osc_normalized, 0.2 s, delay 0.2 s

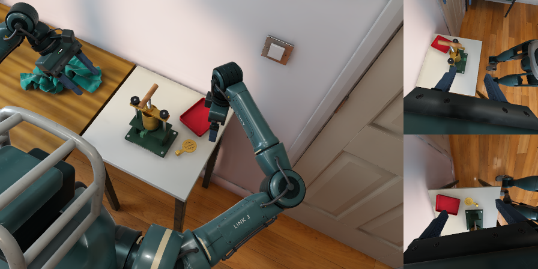R 508 -224 268, 0 -1 -100, -100 -3 0, 110. L 442 147 367, -2 -60 -80, -98 17 -11, 64. Base. Camera -45 -272 1138, 49 8 -87, 30 -95 9

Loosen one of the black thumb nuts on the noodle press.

[0.000, 0.000, 0.000, 0.000, 0.000, 0.000, -1.00, 0.116, -0.117, -0.168, 0.214, -0.027, -0.103, 0.21, 0.000, 0.000, 0.000]
